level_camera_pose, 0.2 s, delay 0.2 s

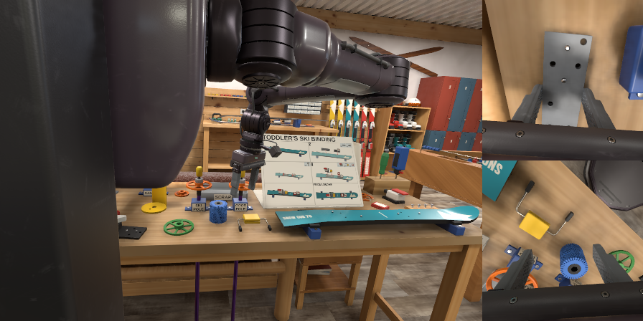R 22 257 684, -10 99 3, -62 -4 -79, 78. L -548 371 873, 0 100 0, 4 0 -100, 52. Base. Camera 385, 1 24 97, 100 -6 0
R506564421490599503438496421078 L363593468500600500504500400052 B500500500

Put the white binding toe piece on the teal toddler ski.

R506564421490599504438496421074 L363593468500600500504500400041
